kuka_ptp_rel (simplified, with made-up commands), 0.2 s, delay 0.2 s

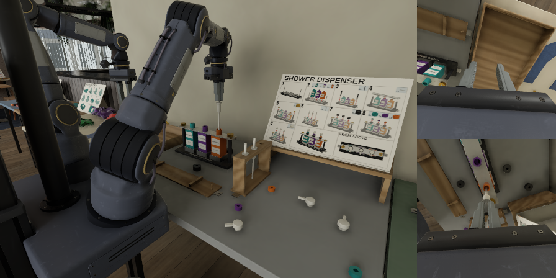R joints -26 48 -6 52 -14 88 128, 574 -57 284, 0 0 -100, 97 -26 0, 7. L joints 20 1 19 104 -21 75 15, 372 299 280, 0 0 -100, -19 98 0, 38. Torso joints 516. Base. Camera -163 -608 444, 72 60 -35, 63 -77 -2

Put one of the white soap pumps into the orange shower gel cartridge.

R: PTP_REL {A1 0.76, A2 1.12, A3 -0.40, A4 4.46, A5 0.02, A6 -5.72, A7 0.40}
R: GRIP(0.0)
